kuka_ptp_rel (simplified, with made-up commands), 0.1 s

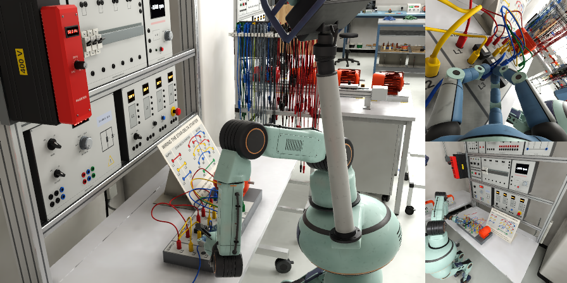R joints -58 58 106 -61 90 -107, 299 187 82, 47 -85 -22, -84 -51 19, 4, tips 0 -21 145, 4 -1 146, -5 1 147. Torso joints 219. Base. Camera -141 1335 881, 33 -87 -36, -94 -34 -3

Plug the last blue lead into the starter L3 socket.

PTP_REL {A1 0.02, A2 0.01, A3 -0.06, A4 0.01, A5 -0.19, A6 -0.06}
GRIP(33.5)
SET_thumb({thumb_x 0.0, thumb_y 2.3, thumb_z -1.7})
SET_index({index_x -2.0, index_y -1.2, index_z -4.1})
SET_middle({middle_x 2.2, middle_y -1.6, middle_z -4.1})
